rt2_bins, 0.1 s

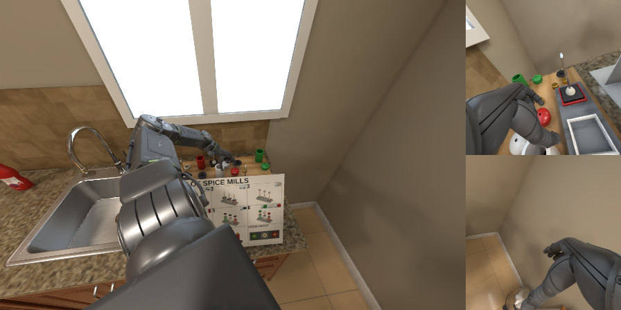R 428 -198 1473, 0 0 -100, 100 0 0, 81, tips 13 -10 103, 18 89 104, 3 90 105, -11 90 102, -24 88 86. L 377 571 1023, -4 -30 -95, -99 13 0, 38, tips 12 -5 105, 12 -74 105, 5 -37 62, -8 -34 56, -18 -33 50. Base. Head 58 42. Camera 96 73 1618, 39 63 -67, 85 -53 0

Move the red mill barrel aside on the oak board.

0 128 128 128 128 128 128 0 128 128 128 128 128 128 128 128 128 128 128 128 128 128 128 126 131 129 129 128 130 136 128 128 128 128 128 128 128 128 128 128 128 128 128 128 128 128 128 128 128 128
